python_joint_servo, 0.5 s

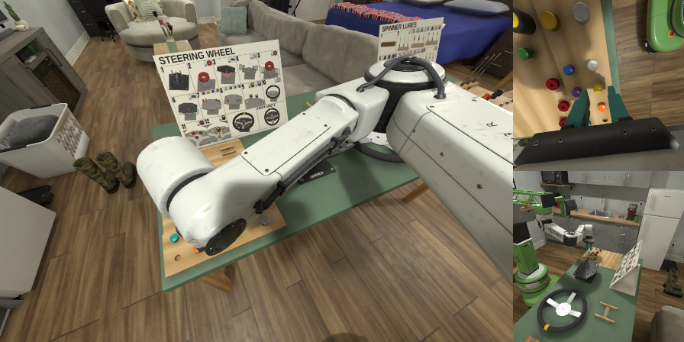R joints 28 87 -98 136 82 -87 19, 665 203 52, 0 0 -100, -100 0 0, 34. Torso joints 382. Base. Camera 512 166 442, 58 -24 -78, -39 -92 0
arm.servo_j([0.488, 1.515, -1.715, 2.380, 1.427, -1.512, 0.331])
arm.gripper.move(0.034)
torso.move(0.382)
base.move(0.000, 0.000, 0.000)

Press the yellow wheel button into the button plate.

arm.servo_j([0.487, 1.468, -1.789, 2.360, 1.341, -1.492, 0.324])
